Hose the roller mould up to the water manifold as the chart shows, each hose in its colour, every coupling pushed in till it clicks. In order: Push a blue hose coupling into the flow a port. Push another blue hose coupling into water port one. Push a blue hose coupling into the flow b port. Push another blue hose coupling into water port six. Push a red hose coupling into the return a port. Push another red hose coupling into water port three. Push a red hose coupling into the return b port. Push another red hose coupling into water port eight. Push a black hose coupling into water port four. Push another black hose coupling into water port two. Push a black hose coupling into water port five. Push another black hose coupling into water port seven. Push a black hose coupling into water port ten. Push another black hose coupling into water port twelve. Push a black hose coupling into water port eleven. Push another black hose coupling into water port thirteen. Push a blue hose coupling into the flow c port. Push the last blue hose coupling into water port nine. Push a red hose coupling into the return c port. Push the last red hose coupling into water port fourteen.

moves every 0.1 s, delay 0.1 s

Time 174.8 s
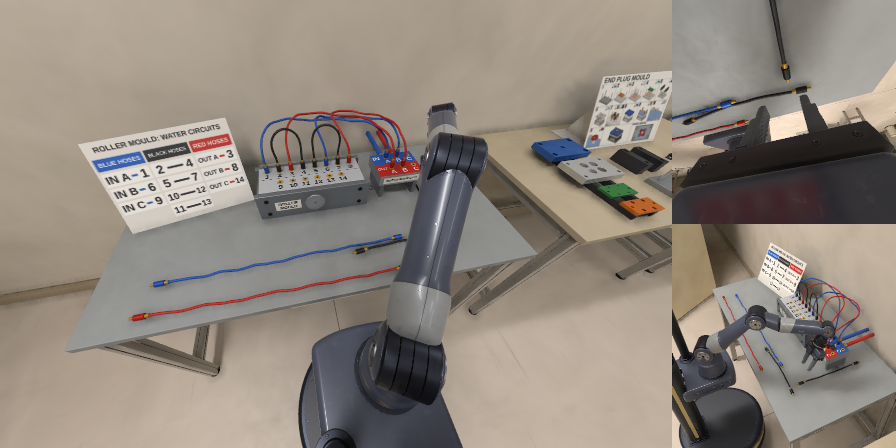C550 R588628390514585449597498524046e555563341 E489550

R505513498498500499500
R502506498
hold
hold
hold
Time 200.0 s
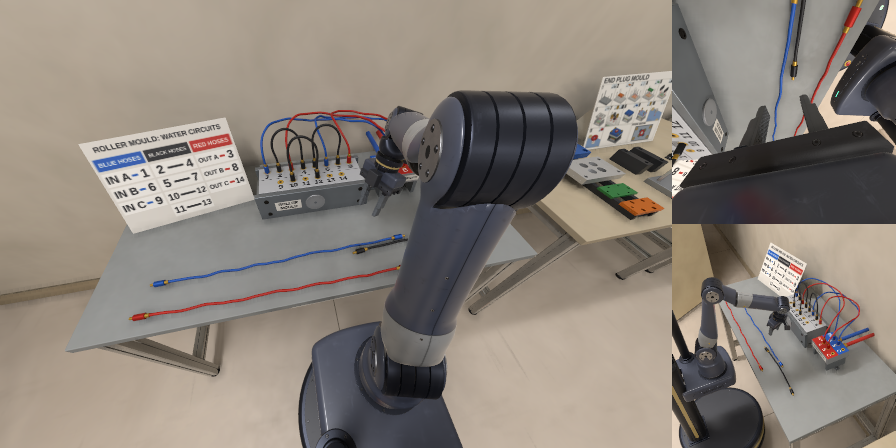C550 R525615361469593479557500418046e536526297 E489550

R518517488494513511500
R517518489494513511500
R516519490494513512500
R515520491495513512500
R514521491496512511500
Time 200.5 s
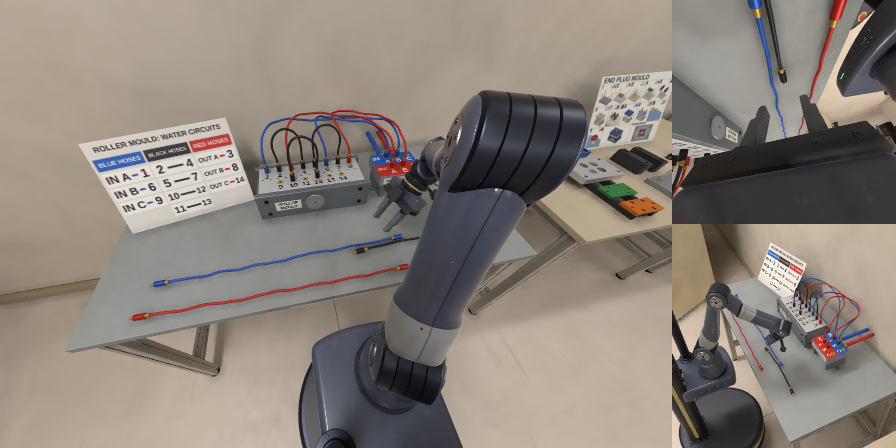C550 R534625355444580479536500407046e545529303 E489550

R511522493497511510500
R508521495498508508500
R505516496499505504500
R503511497
R502506498500500500500
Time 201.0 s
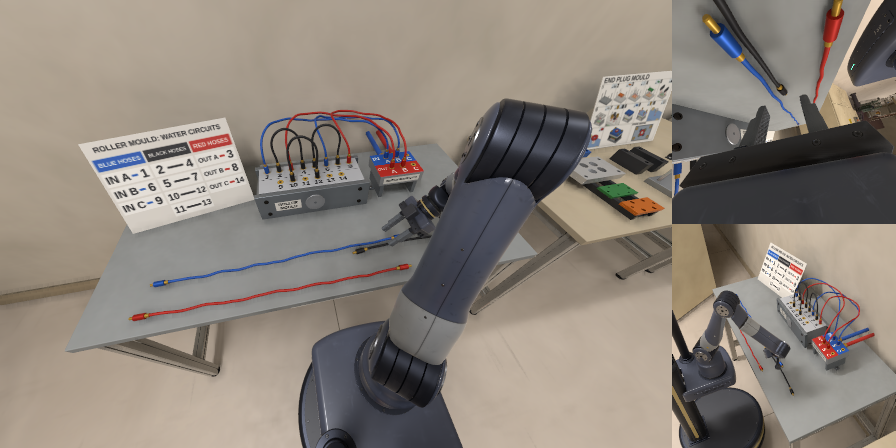C550 R539636352431571485521500402046e553534309 E489550

hold
R500500500
hold
hold
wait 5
R491502498500499500484
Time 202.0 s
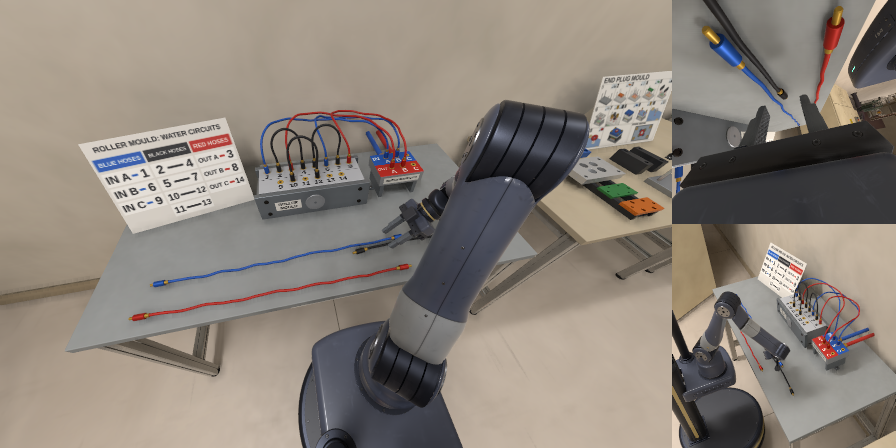C550 R539637352431571485521500402046e553534309 E489550

R482504497500498500500
R474505496500496500500
R469506495500495500500
R467511494500494500500
R468515494501494500500
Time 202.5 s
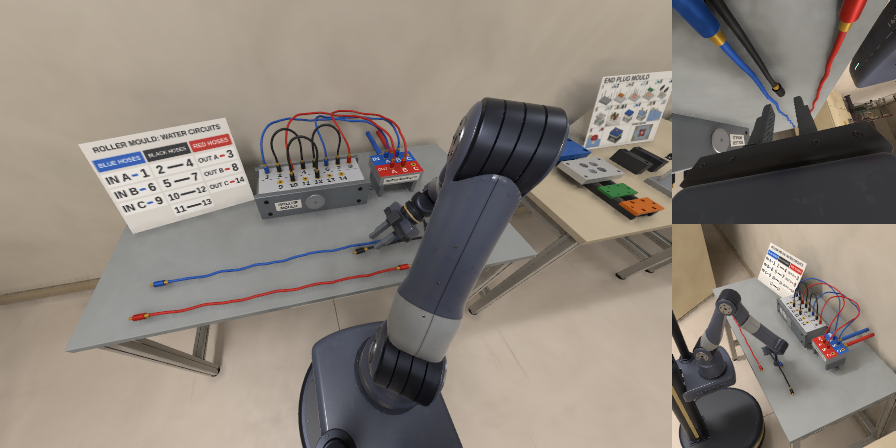C550 R525640350432571479529500404030e547534312 E489550

R478517495
R490516497500499500500
R497513499
R499508499
R500503498
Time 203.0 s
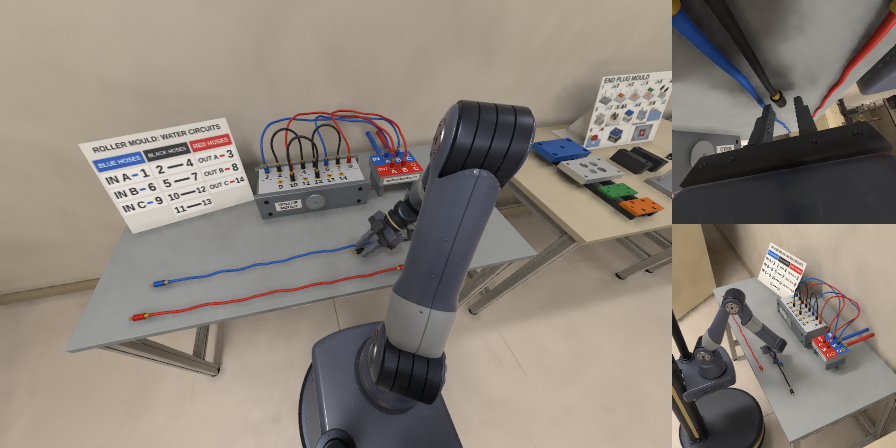C550 R519648349433571477532500405030e545536317 E489550

R501501498
R501500497
R501499496
R501499497
R501501499
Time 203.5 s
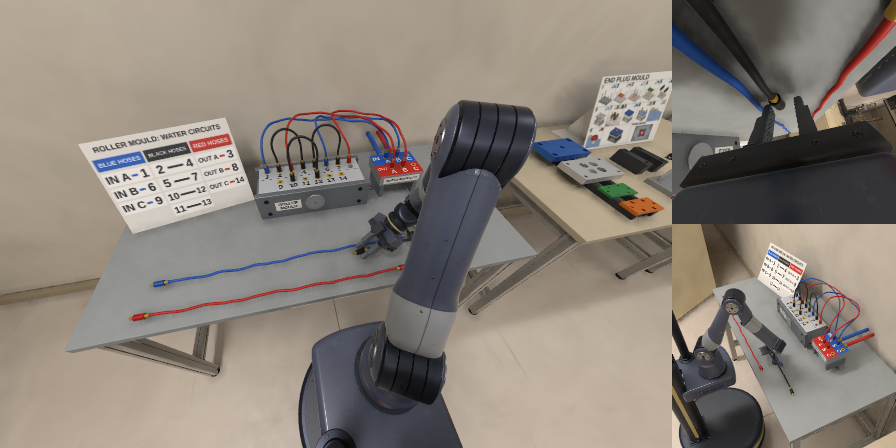C550 R519648347433571477532500405030e546536316 E489550

R500503501
R499504502
R499505501
R500505500
hold
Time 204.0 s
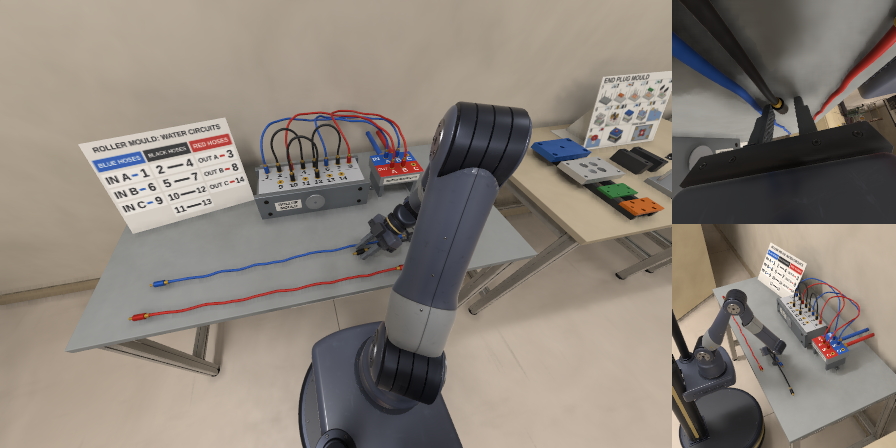C550 R519650348433571477532500405030e546537318 E489550

hold
R500502499500500500470
hold
hold
hold
hold
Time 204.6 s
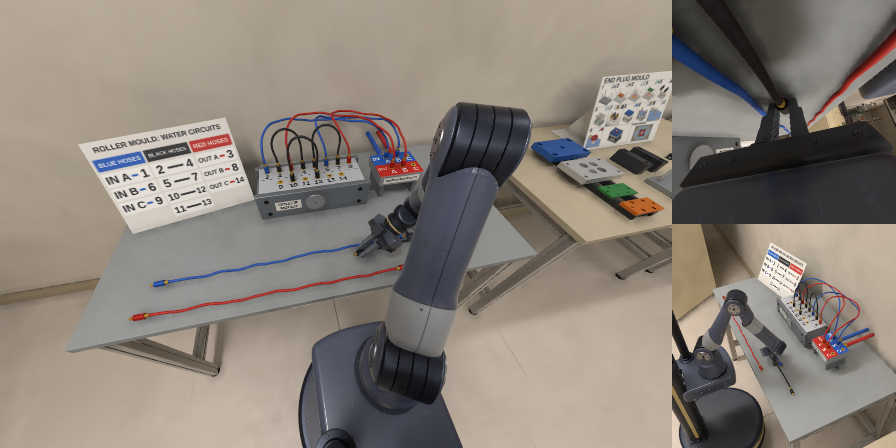C550 R519650348433570478532501405016e546538318 E489550

hold
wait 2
R500490499500499498500
R500478499500498497500
R499472500502494494500
R499473501504490490500
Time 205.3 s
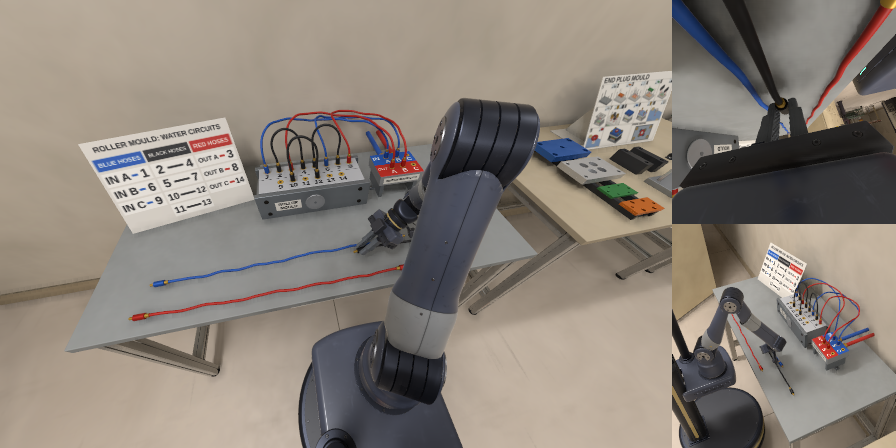C550 R519643348437574476536500407015e543533312 E489550

R497474502506488488500
R495475504506487488500
R493476506507487488500
R492478508508487488500
R490480509508487489500
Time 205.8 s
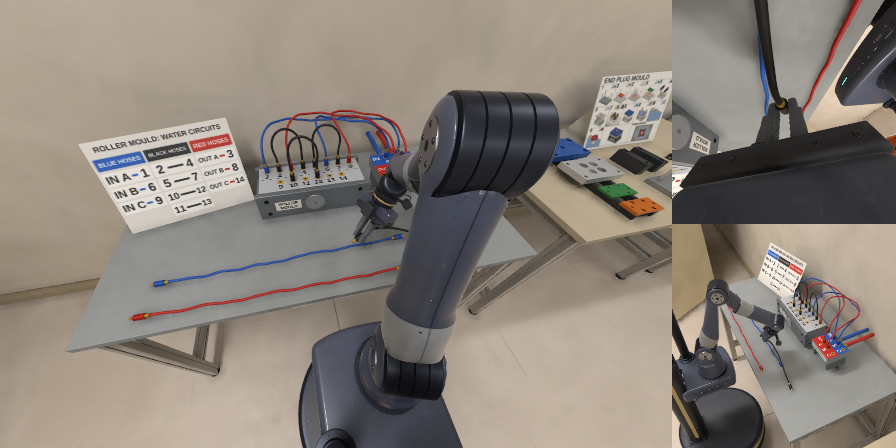C550 R516630351462589474557500418016e534527299 E489550

R488481511508487489500
R486483512509487489500
R486485513510487490500
R485486514511487491500
R484488514511487491500
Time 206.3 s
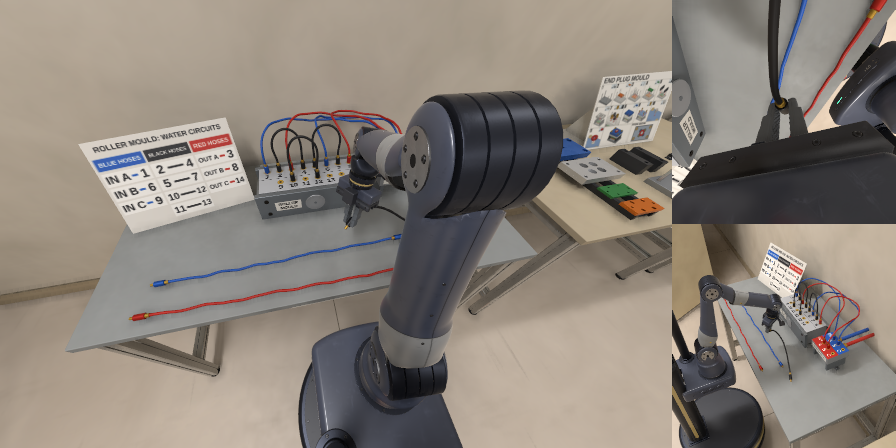C550 R508621357486598485576500434016e528525293 E489550

R484489515512486491500
R484489516512486492500
R485490517512487493500
R485492518513487494500
R485492518513487494500
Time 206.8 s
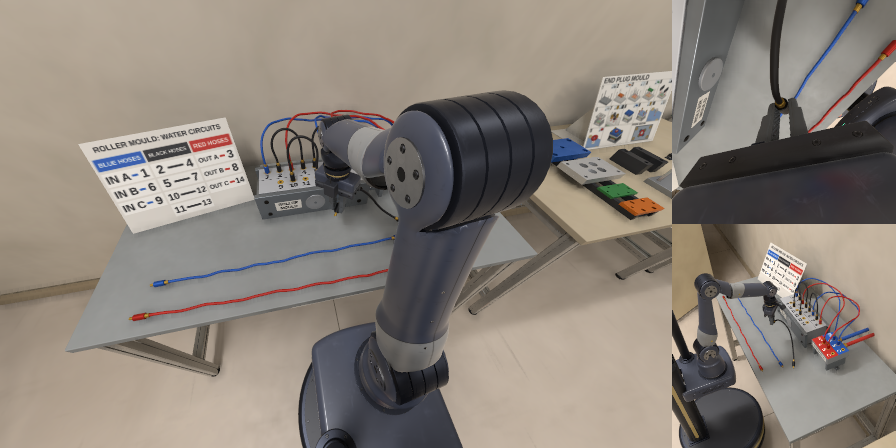C550 R499616366502600506590500456016e524524290 E489550

R486492518513487494500
R486493519514487495500
R486494519514487496500
R486495520514487497500
R487496520514487497500
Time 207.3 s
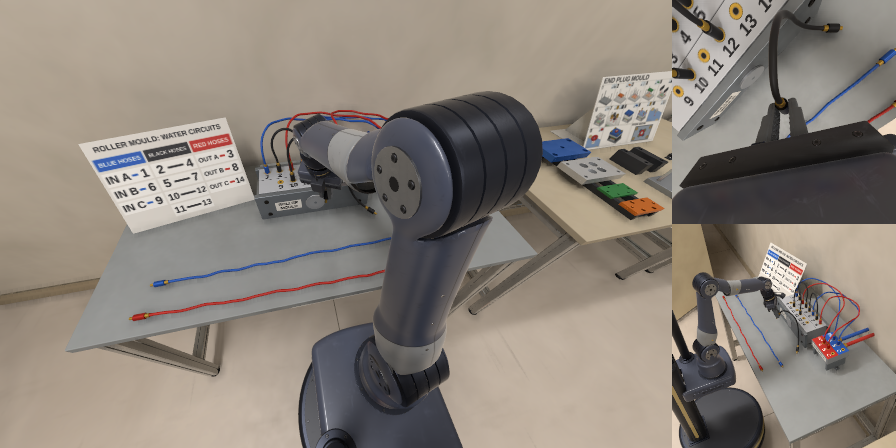C550 R491613377507595532598500479016e522524289 E489550

R488496520514487498500
R487495521515486499500
R487496521515486500500
R488497520515487500500
R488497521515487501500
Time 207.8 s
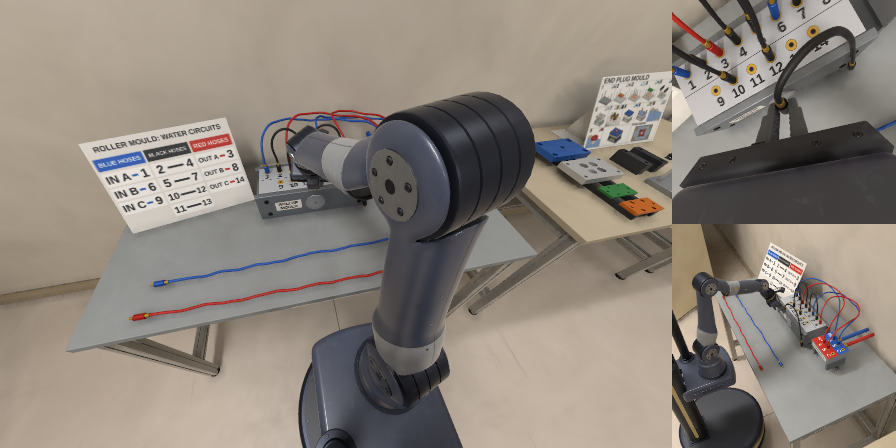C550 R484611389498582557600500504016e521524289 E489550

R487498522514487501500
R484499530512489502500
R480501536509492502500
R482507534505496501500
R486511528
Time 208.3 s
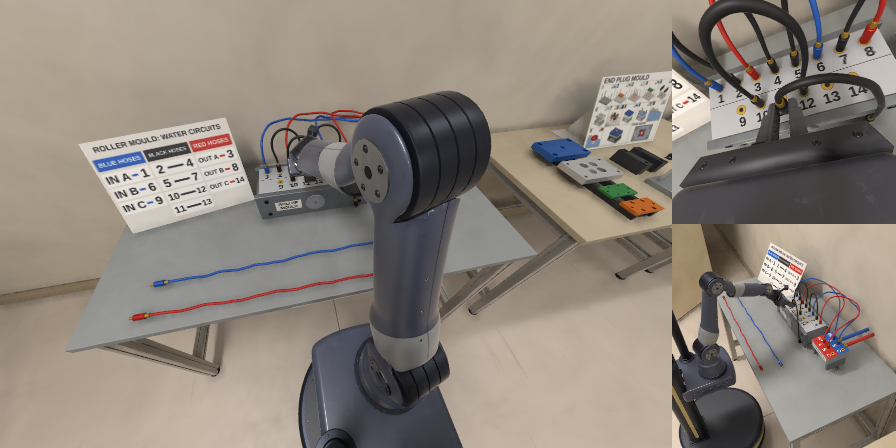C550 R474612405485570570598500521016e517528299 E489550

R493511517
R498509508500500500500
R501505502
R501502500
hold
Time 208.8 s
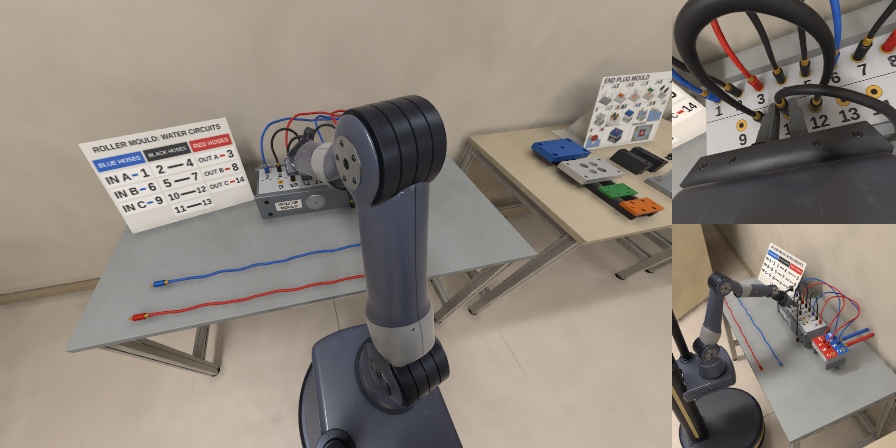C550 R472616410485570570598500521016e514531305 E489550

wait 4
R502499499
hold
hold
hold
R501502500
R502505499
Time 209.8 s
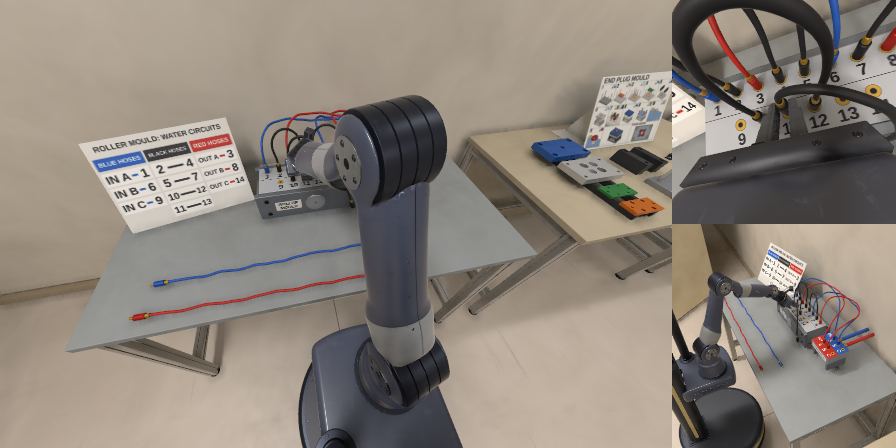C550 R473616410485570570598500521016e514531305 E489550

R502506499
R501505499
R500505500
R500505499
R501505499
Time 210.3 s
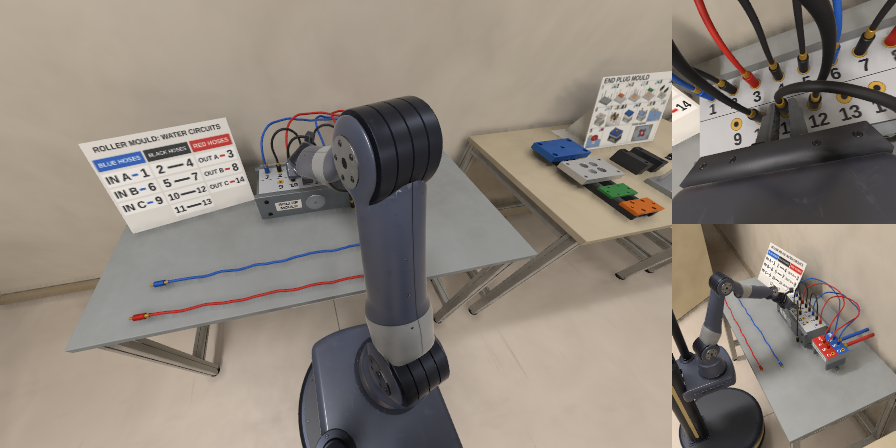C550 R473620410485570570598500521016e513531306 E489550

R502507500
hold
hold
hold
R501507500
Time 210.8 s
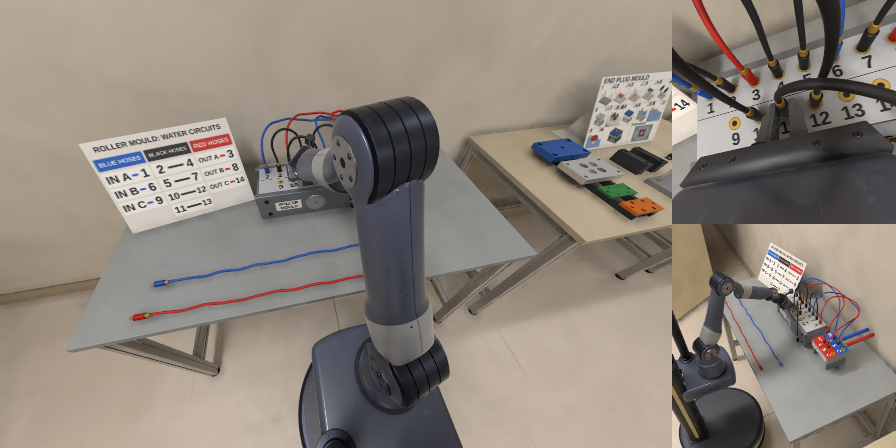C550 R473621410484570570598500521016e513532307 E489550

R501512500
R501514500
R501516500
R502513500
R502512500
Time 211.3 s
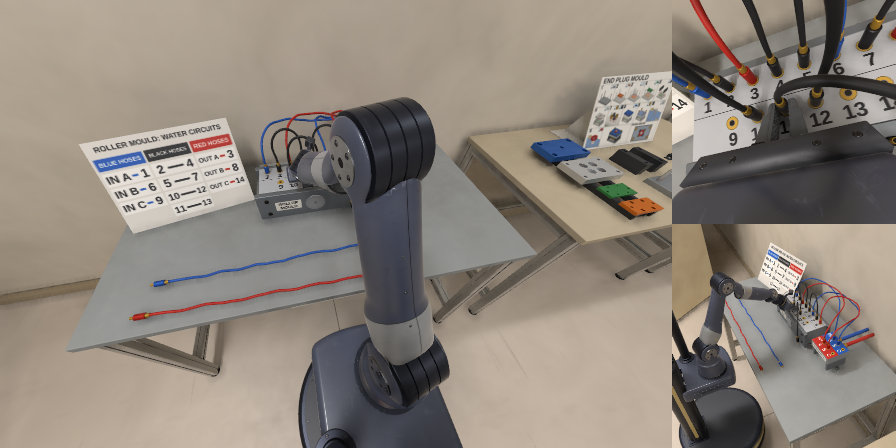C550 R472622410484568571598500521016e512532308 E489550

R502509500
R502507500
R502506500
hold
hold
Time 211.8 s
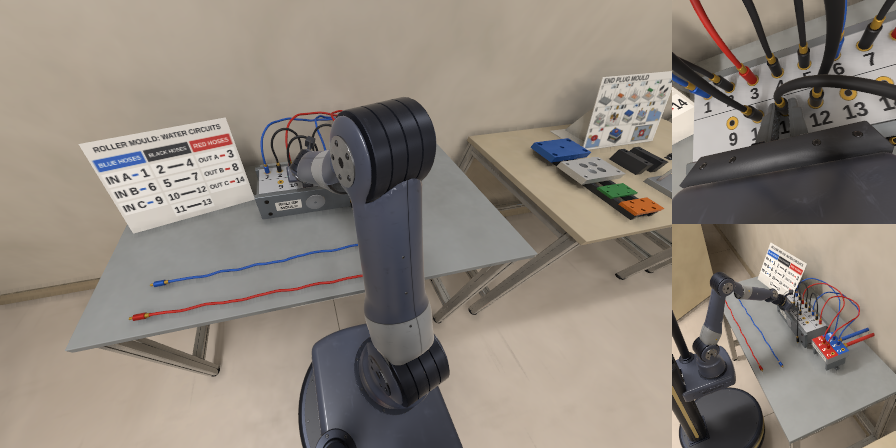C550 R472622410484569571598500521015e513532308 E489550

R501503499
R501500499498500499510
hold
hold
hold
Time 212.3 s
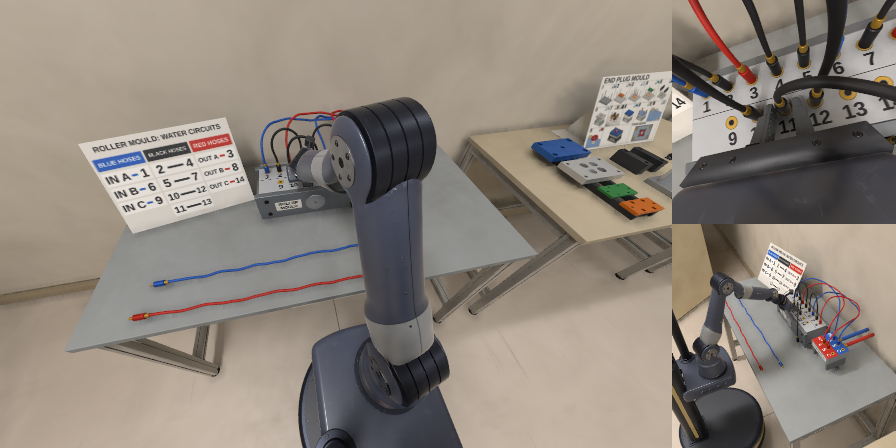C550 R473622409485570570598500521025e513532307 E489550

hold
hold
R502493491
R504486482
R506478473
R508473468
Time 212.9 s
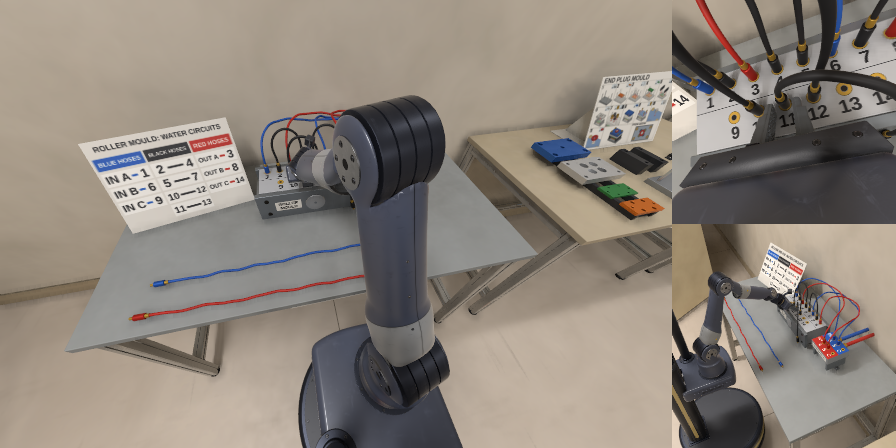C550 R474619404485570570598500521025e516529300 E489550

R508468465499500498500
R508466465498501495534
R511466466498501494500
R516470468498500495500
R527486473498500495500
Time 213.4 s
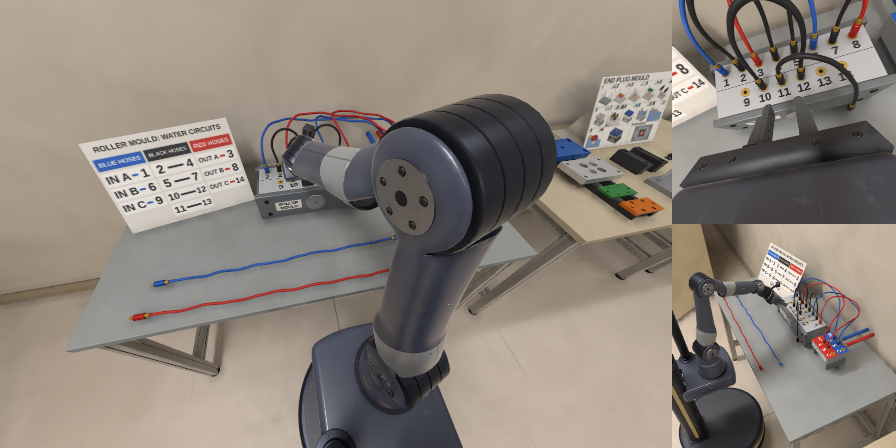C550 R479601386490572568598494521040e526522279 E489550

R536505481497501494500
R540521491497501494500
R539530499498500494500
R537536502498500494500
R534538503498501494500
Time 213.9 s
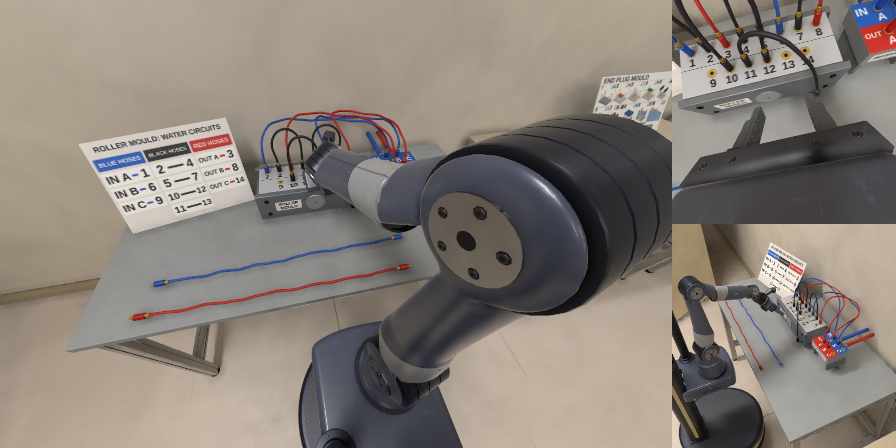C550 R498609380498576565597484521059e529522276 E489550

R531539503498501494500
R528540502498501494500
R520536501498500496500
R513529501499500497500
R509519501
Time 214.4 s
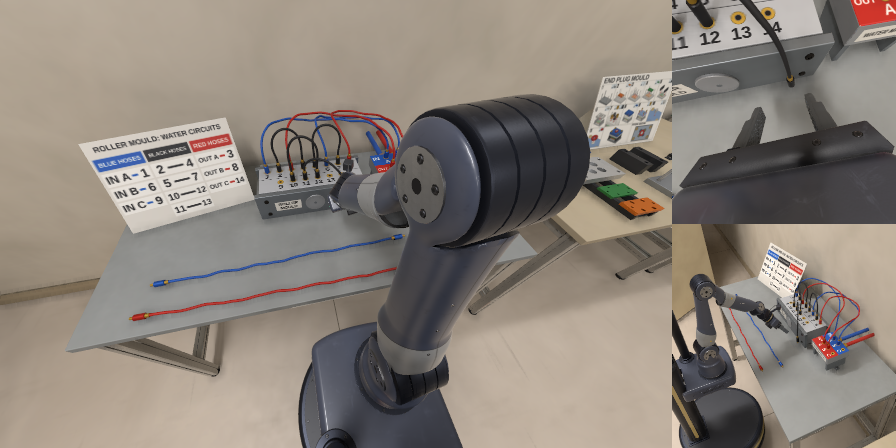C550 R512630381506578562595476521059e526524289 E489550

R505512500
R502506499
R501502500
hold
hold
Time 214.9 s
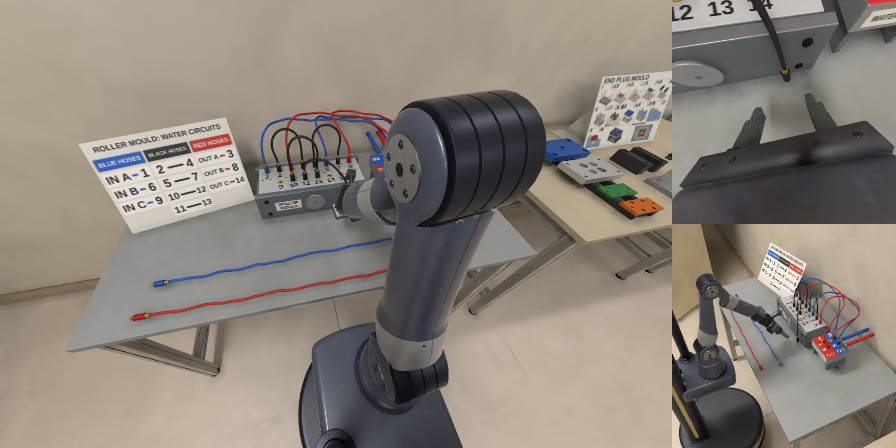C550 R513635382507578563595475521059e525525292 E489550

hold
R501502501497500504475
R502504503494499507500
R503505504494498509500
R502505504496498510500
R502505505498499509500
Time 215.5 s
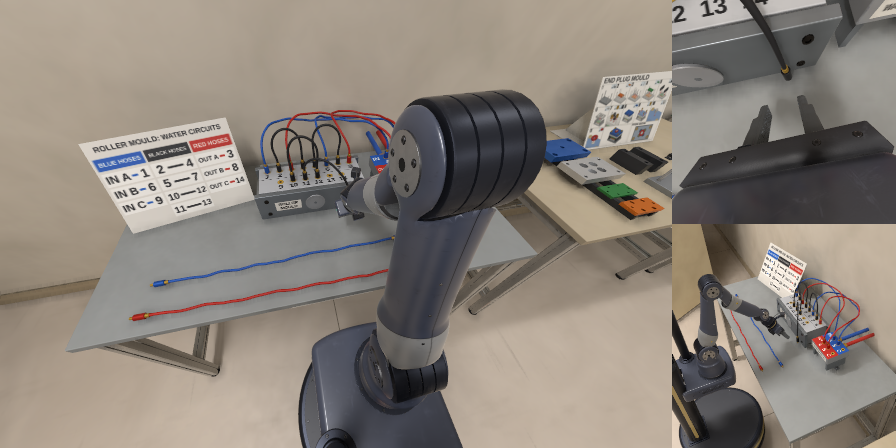C550 R514636383497582557596487524034e527525295 E489550

R503507507500499508500
R504509508502499507500
R504510510503500504500
R504510510
R502509511502500500500
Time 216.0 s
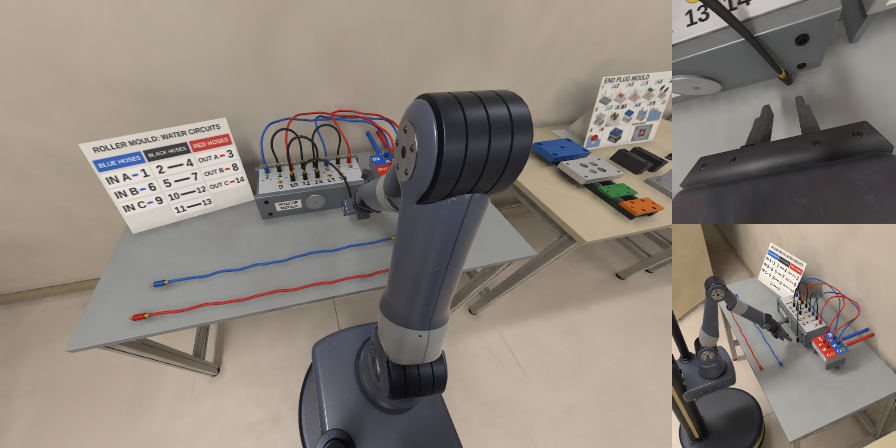C550 R516641388487581558597498524034e529528302 E489550

R502507512503501499500
R501506512503501498500
R500505512503500498500
R499504511503500497500
R499503510504500497500
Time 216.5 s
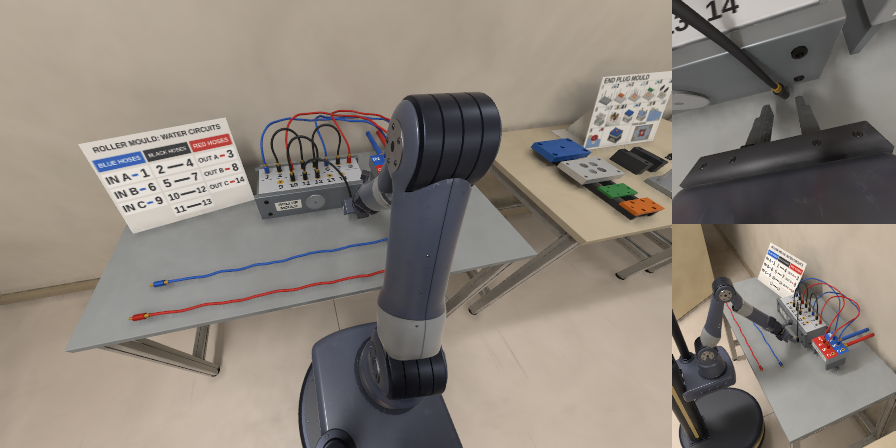C550 R516645394490578562597494523034e527531309 E489550

R499502508504500497500
R500501507503500498500
R499500506503500498500
R499500505503501497500
R500500503503501497500
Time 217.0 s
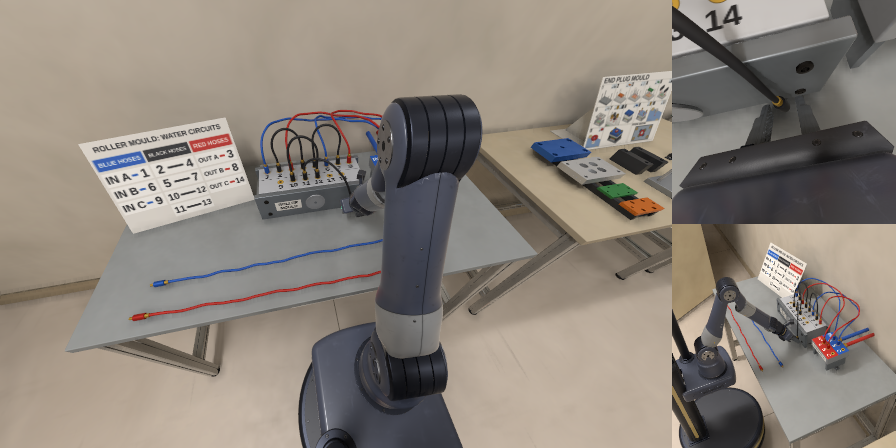C550 R516646398494575566597488523034e526533312 E489550

R500499501502501497500
R500499501502500496500
R500499501502500496500
R500500501501501497500
hold
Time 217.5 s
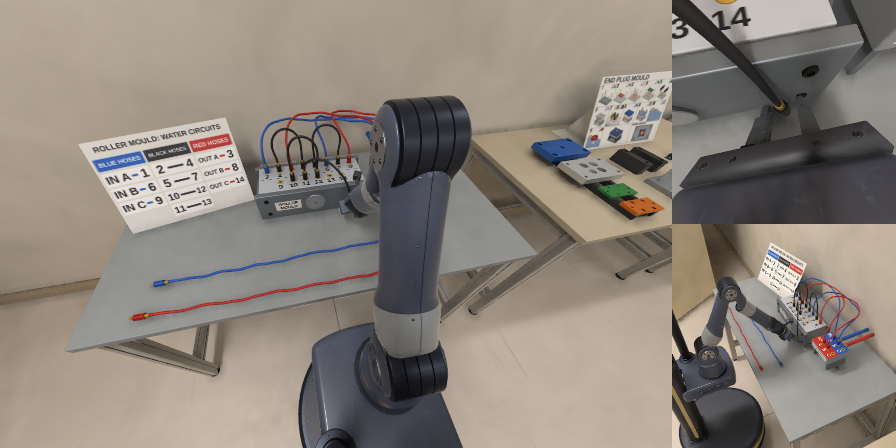C550 R515646400500572569596480521034e524533313 E489550

hold
R501499499500500500466
hold
hold
hold
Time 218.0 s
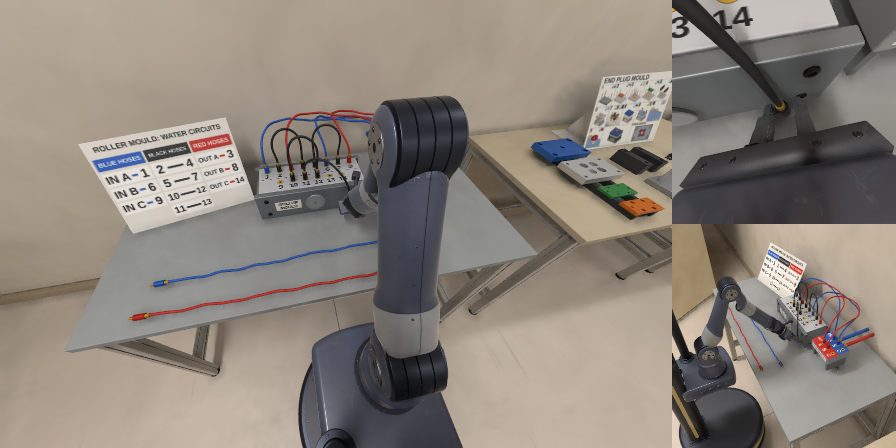C550 R515646400500572569596480520018e524533313 E489550

hold
hold
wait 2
R500489500501500503500
R500478500502500506500
R501467499504501507500
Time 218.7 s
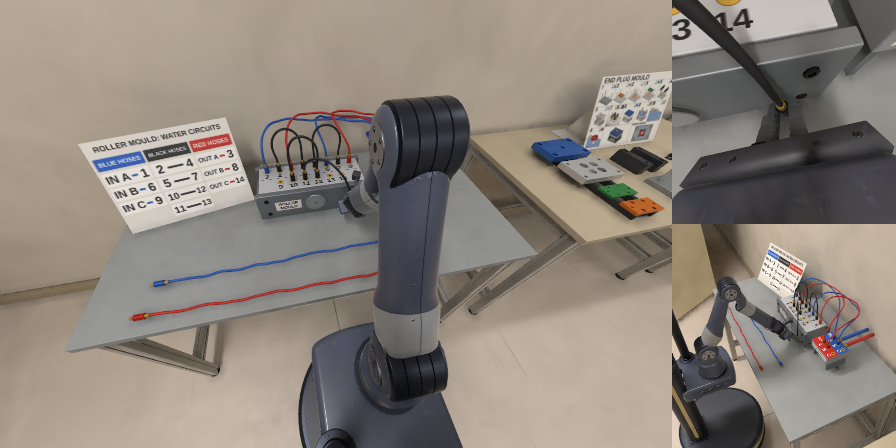C550 R515643400498571570596482520015e525531310 E489550

R501460500505501507500
R500455500506500507500
R498453501507500507500
R494452503507499507500
R488454507507497506500
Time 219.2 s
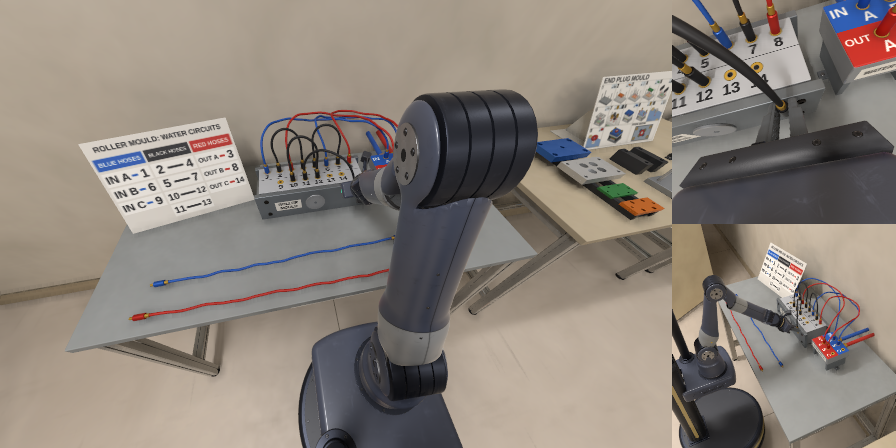C550 R515621400490563577598493518015e529525293 E489550

R478463512505495506500
R469475517503494506500
R463491522500493505500
R463504524497493504500
R472513521494496502500
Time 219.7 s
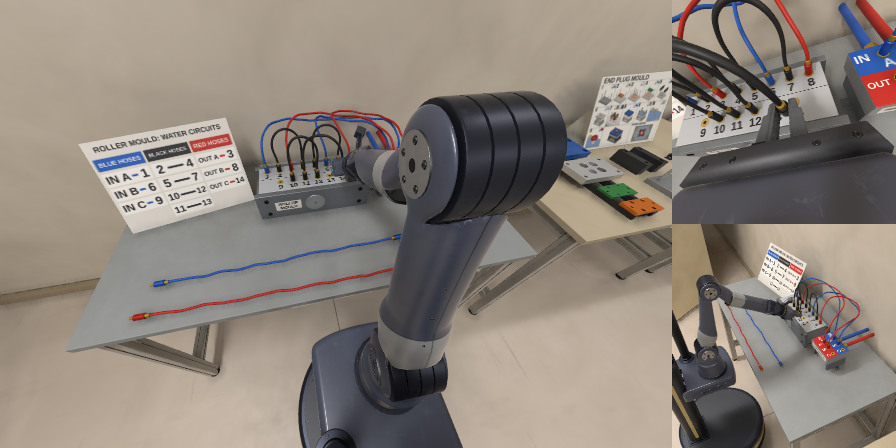C550 R500608409476557578596502528015e526526297 E489550

R485517515492499500500
R493515509492501499500
R498510505493504497500
R501505502495506495500
R501501500497507495500
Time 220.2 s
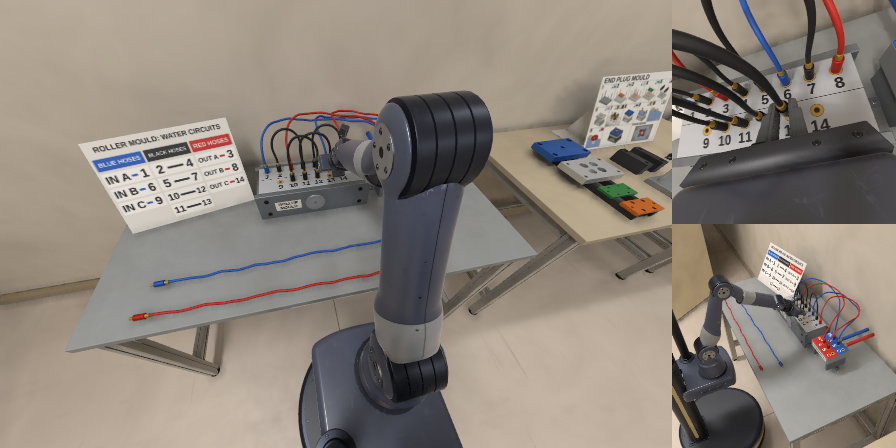C550 R494616415478568570596504526015e523530305 E489550

R501499500499505496500
hold
R501500500500500500500
hold
R501499499
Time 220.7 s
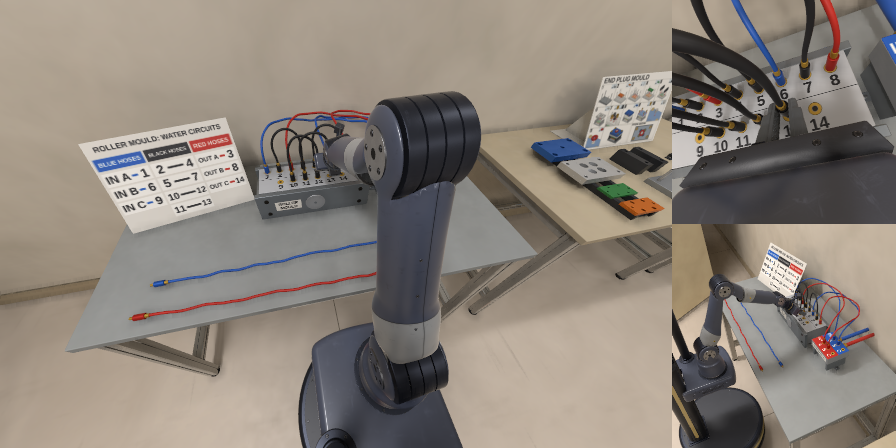C550 R494616415485570570598500521015e522530305 E489550

hold
R500503499
R500506499
R500506499
R501505499
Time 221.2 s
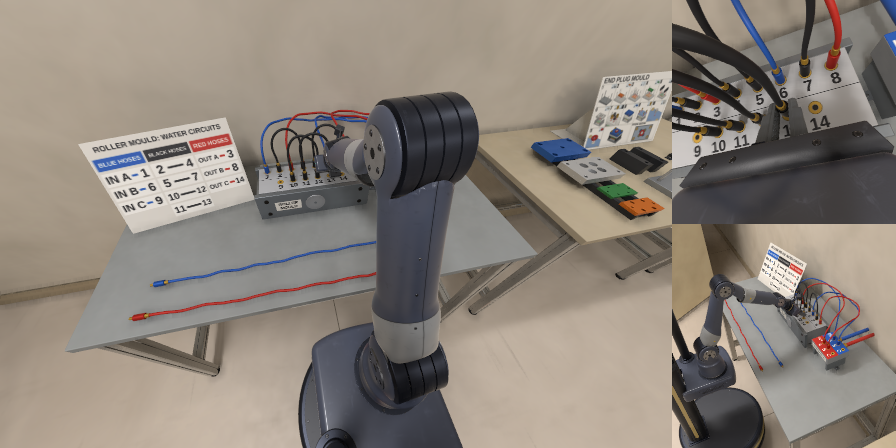C550 R494618415485570570598500521015e522530306 E489550

R501505499
R501505500
R501505500
R501506500
R501506500
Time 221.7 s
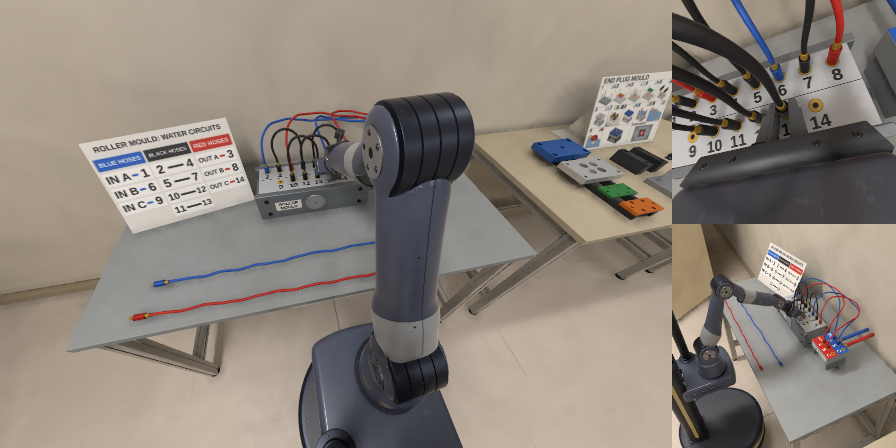C550 R494620415485570570598500521015e521531307 E489550

hold
hold
R501508500
R501512500
R501515500
R500517500
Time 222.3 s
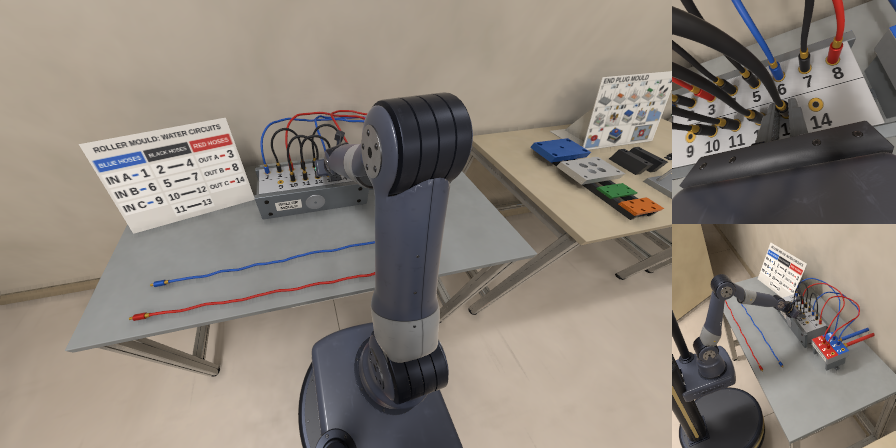C550 R494621415485569571598500521015e521531309 E489550

hold
hold
R501510500
R501507500
hold
